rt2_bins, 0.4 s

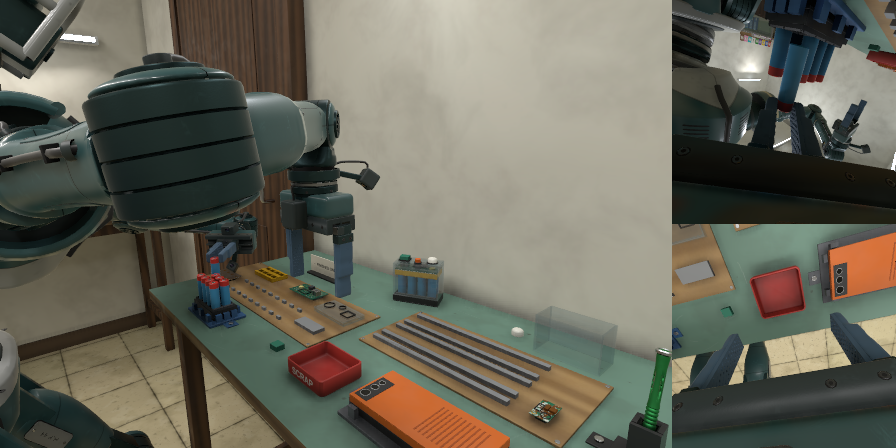R 357 -337 158, 0 0 -100, 0 -100 0, 99. L 364 56 102, -70 -71 -9, 71 -70 -1, 17. Base. Camera 47 -775 347, 61 77 -21, 78 -62 -3

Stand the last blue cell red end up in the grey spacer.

0 128 128 128 128 128 128 26 119 119 121 128 128 128 233 128 128 128
